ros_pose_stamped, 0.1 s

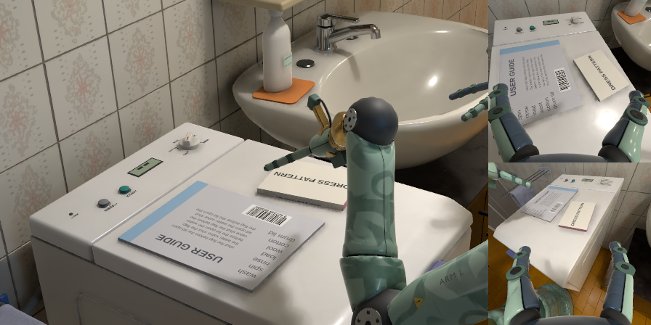R 342 -205 150, 71 53 -47, 55 -83 -11, 83, tips 0 -50 96, 0 49 97. L 477 36 141, 76 -27 -59, -33 -95 1, 83, tips 0 66 85, 0 -66 86. Camera -82 900 701, 53 -69 -49, -81 -59 -5
right_pose: {position: {x: 0.3416, y: -0.2051, z: 0.1500}, orientation: {x: -0.828, y: -0.222, z: -0.477, w: 0.192}}
right_gripper: {position: 0.0832}
right_thumb: {thumb_x: 0.0000, thumb_y: -0.0495, thumb_z: 0.0964}
right_index: {index_x: 0.0000, index_y: 0.0490, index_z: 0.0969}
left_pose: {position: {x: 0.4766, y: 0.0364, z: 0.1414}, orientation: {x: 0.879, y: -0.144, z: 0.448, w: 0.080}}
left_gripper: {position: 0.0832}
left_thumb: {thumb_x: 0.0000, thumb_y: 0.0665, thumb_z: 0.0849}
left_index: {index_x: 0.0000, index_y: -0.0660, index_z: 0.0860}

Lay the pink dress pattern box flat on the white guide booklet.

right_pose: {position: {x: 0.3416, y: -0.2050, z: 0.1501}, orientation: {x: -0.828, y: -0.223, z: -0.478, w: 0.191}}
left_pose: {position: {x: 0.4942, y: 0.0048, z: 0.1268}, orientation: {x: 0.896, y: -0.106, z: 0.427, w: 0.062}}
left_thumb: {thumb_x: 0.0000, thumb_y: 0.0667, thumb_z: 0.0845}
left_index: {index_x: 0.0000, index_y: -0.0657, index_z: 0.0866}
